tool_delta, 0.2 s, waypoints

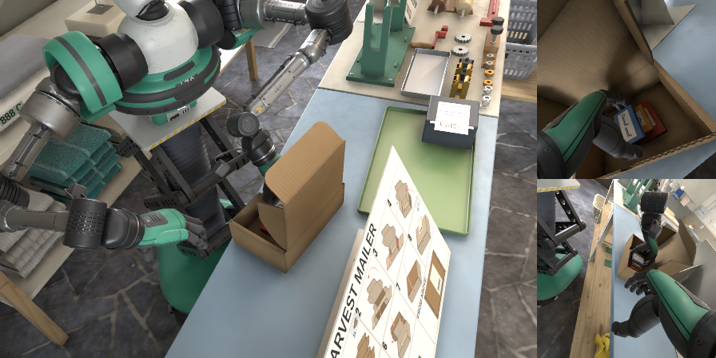R -240 660 454, -1 100 0, 75 0 67, 70, tips 15 4 124, 21 90 125, 4 89 125, -13 90 122, -28 92 108. L -26 742 600, -1 100 0, -83 -1 56, 80, tips 15 1 124, 24 -94 125, 7 -94 125, -10 -41 66, -22 -39 60. Base. Camera 784, -6 73 69, 100 9 0

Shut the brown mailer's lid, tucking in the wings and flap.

R500500500499499500501t500500500i500501500m500500500r500500500l500500500 L500509454500500500501t500500500i500499500m500500500r500500500l500500500 B500500499
